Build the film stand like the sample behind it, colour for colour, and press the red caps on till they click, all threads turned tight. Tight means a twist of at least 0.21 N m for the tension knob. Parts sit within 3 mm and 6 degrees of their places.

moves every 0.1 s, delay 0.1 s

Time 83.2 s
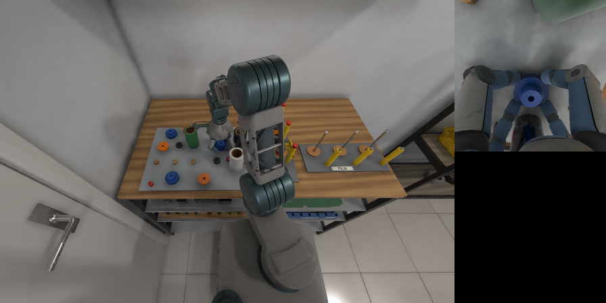C555 R493664375500600500561500579052t500467658i536500658m500538657r465500658e515552325 E502555

R500489500m500480493
R500478500
R501466500
R502455500
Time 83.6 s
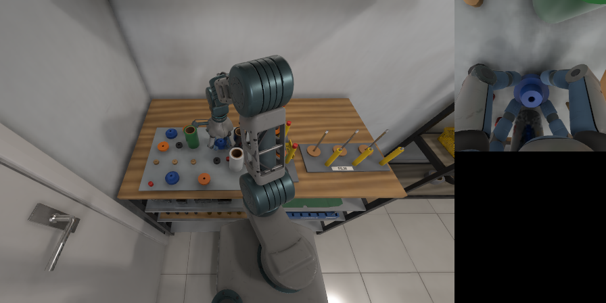C555 R493661375500600500561500579050t500468657i535500657m500537657r466500657e516551323 E502555

R504448500
R511447500499499500500
R521449499499498500500
R533458499499496500500
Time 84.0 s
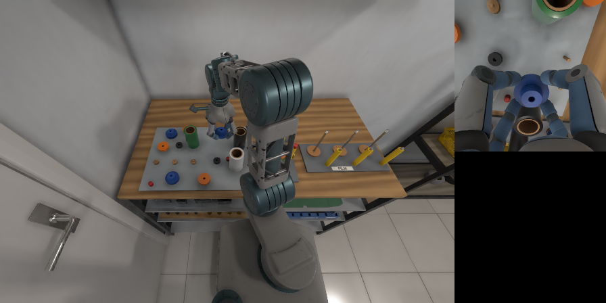C555 R495639376500600501560500580050t500468657i535500657m500537657r466500657e521548313 E502555

R545471498499495499500
R553481498500494499500e528498488
R556486498500494500500e528499488
R557487498500494500500
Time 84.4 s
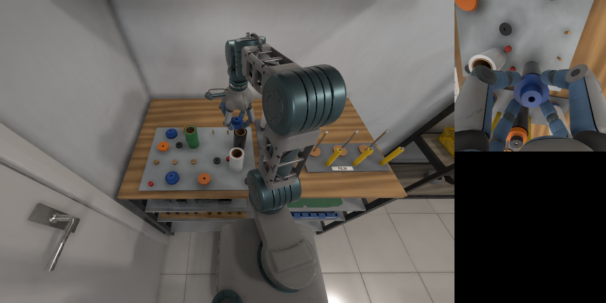C555 R512626375500600500554500584050t500468657i535500657m500537657r466500657e531546307 E502555

R557489497499494500500
R556492498499494499500
R557495498500494499500
R557497498500494500500
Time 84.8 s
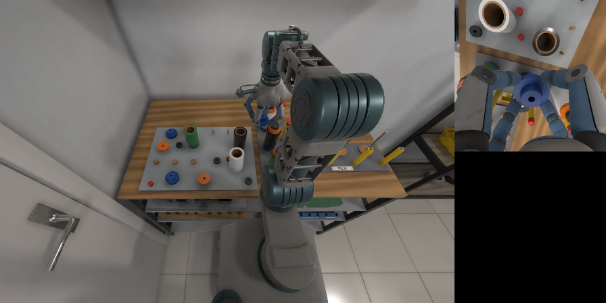C555 R536621374500600500547500588050t500468657i535500657m500537657r466500657e541546303 E502555

R558499497500494500500
R558500498500494499500
R557500498500494499500
R556500497500494499500t500512496i482501493m500480493r519501493
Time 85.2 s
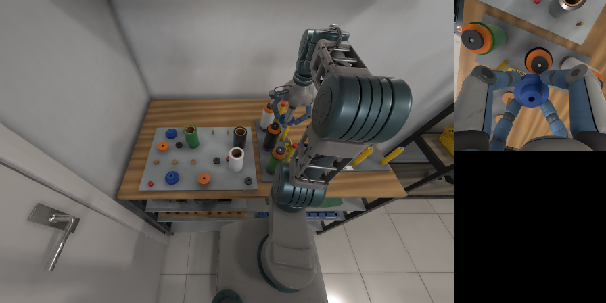C555 R560620373500600500538500592050t500468657i535500657m500537657r466500657e549546302 E502555

R557500497500494500500
R557500497500494500500i482501493r519501493
R557500498500494499500i482501494r519501493
R557500498500494499500i482501494r519501493
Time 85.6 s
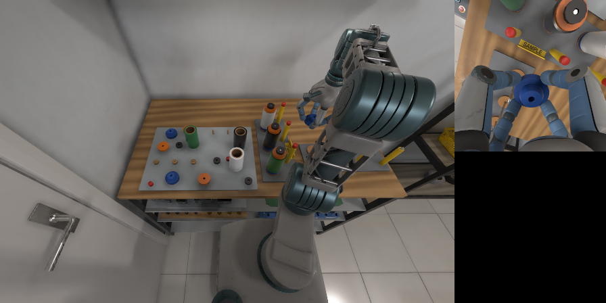C555 R584620372499600500530500596050t500468657i535500657m500537657r466500657e559546306 E502555

R557500498500494499500i482501494r519501493
R557500498500494499500i482501493r519501493
R557500497500494500500i482502493r519502493
R556500497500494500500i482502493r519502493
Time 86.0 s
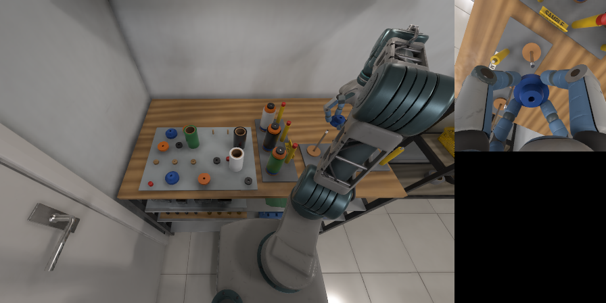C555 R609620372500600500521500598050t500468657i535500657m500537657r466500657e571548311 E502555

R557500497501494499500i482502493r519502493
R557500498501494499500i482502493r519502493
R557500498500494499500i482502493r519502493
R555502498500494499500i482502493r519502493
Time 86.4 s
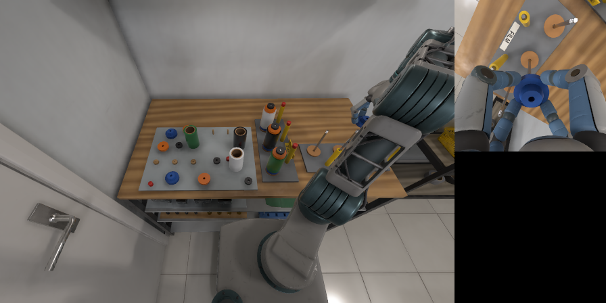C555 R633620371500600500512500599050t500468657i535500657m500537657r466500657e587552316 E502555

R549505498501495499500i482502493r519502493
R541508498501496500500i482502493r519502493
R530510499500497500500i482502493r519502493
R518508500i482502493r519502493
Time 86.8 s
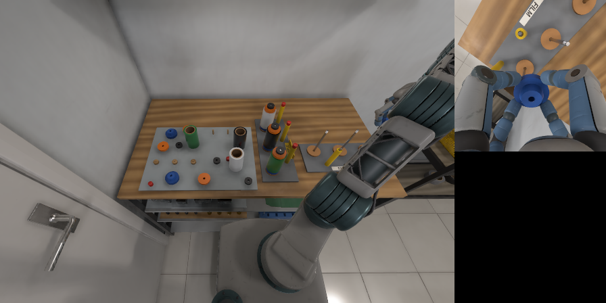C555 R654622370499600500504500600050t500468657i535500657m500537657r466500657e602561320 E502555

R507503500i482502493r519502493
R501500500i482502493r519502493
R500500500501500499500i482502493r519502493
R499500501i482502493r519502493
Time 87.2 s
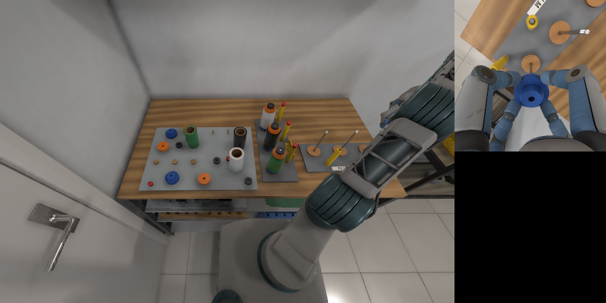C555 R659624370499600500503500600050t500468657i535500657m500537657r466500657e606564322 E502555

Ri482502493r519502493
Ri482502493r519502493
R500502500i482502493r519502493
R501505499i482502493r519502493
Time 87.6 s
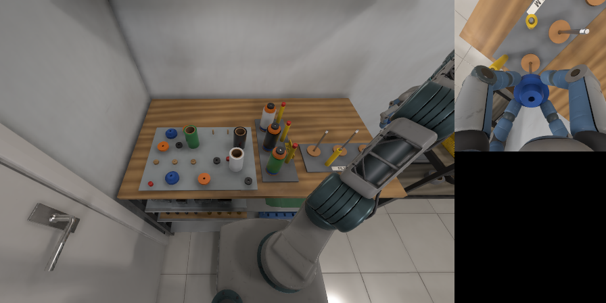C555 R658624370500600500503500600050t500468657i535500657m500537657r466500657e605564321 E502555

R501509499i482502493r519502493
R500513499i482503493r519503493
R499519500i482503493r519503493
R500525501i482503493r519503493
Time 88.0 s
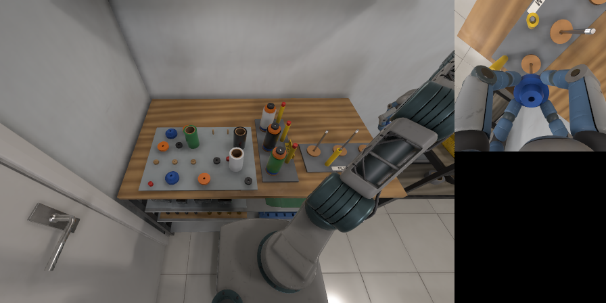C555 R659627370500600500503500600050t500468657i535500657m500537657r466500657e605563321 E502555

R500533500i482503493r519503493
R500539500i482503493r519503493
R500538500i482503493r519503493
R500535500i482503493r519503493
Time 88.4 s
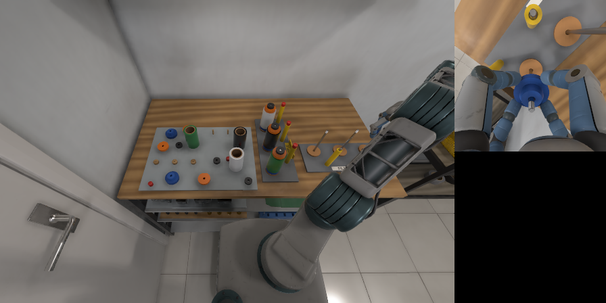C555 R659639370500600500503500600050t500468657i535500657m500537657r466500657e606565322 E502555

R500527499i482503493r519503493
R500519500i482503493r519503493
R500510500i482503493r519503493
Ri482503493r519503493
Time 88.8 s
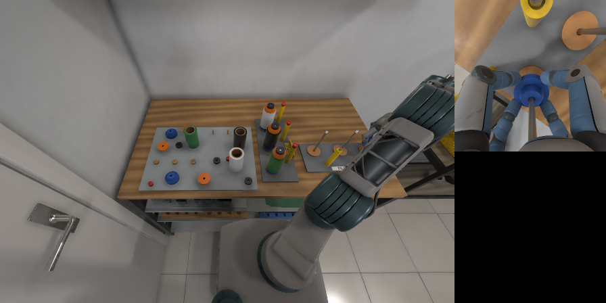C555 R659654370500600500503500600050t500468657i535500657m500537657r466500657e608567324 E502555

Ri482503493r519503493
Ri482503493r519503493
Ri482503493r519503493
Rt500506498i491502497m500489497r510502497
R499500500500501500500t500499500i501500500m500499500r501500500
R500499500500502500500t500498500i502500500m500502500r498500500
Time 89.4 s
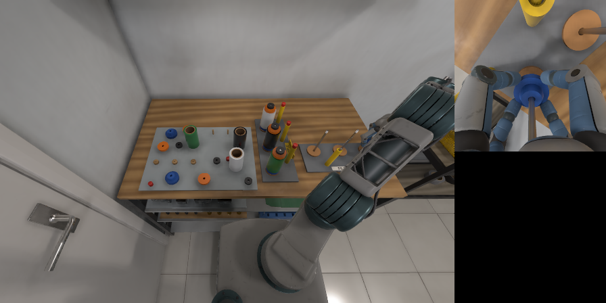C555 R659655370500600500503500600051t500467657i535500657m500537657r466500657e608567324 E502555

R500499500t500496500i504500500m500504500r496500500
R499494500t500488500i510500500m500510500r490500500
R497486499500498500500t500485500i513500500m500514500r486500500
R495474499t500489500i509500500m500508500r490500500
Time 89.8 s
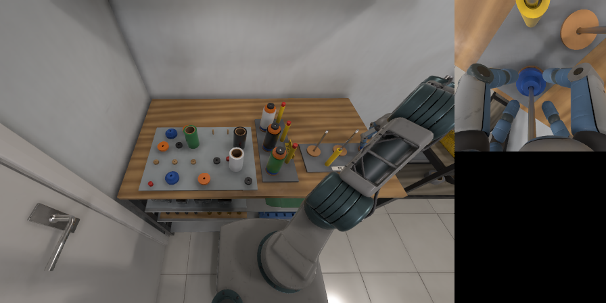C555 R658653370500600500504500600066t500459658i542500657m500544658r459500658e607567323 E502555

R493463499m500503500
R492453499m500499500
R491447499
R485447498
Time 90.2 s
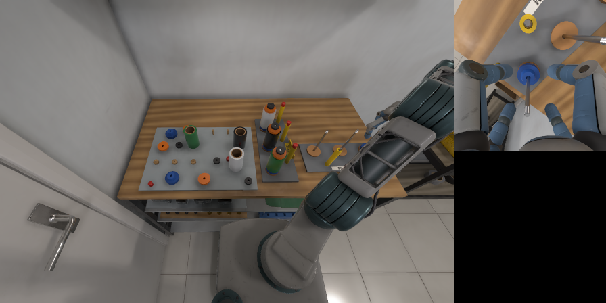C555 R656636369500600501503499600079t500451658i548500657m500549658r452500658e603562321 E502555

R476451497499501501500
R463464494
R452481492500501500500
R445494491500502500500
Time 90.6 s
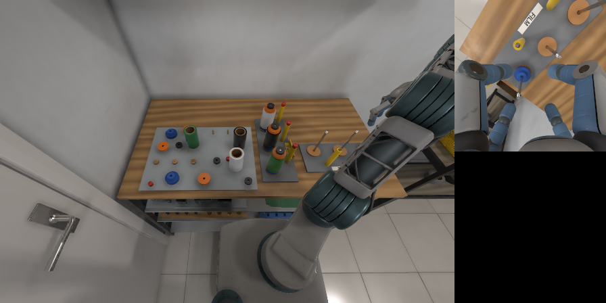C555 R643618367500600500504500600079t500451658i548500657m500549658r451500658e595556317 E502555

R442499491
R443501491499502501500
R443502491e466491477
R442502491499501501500
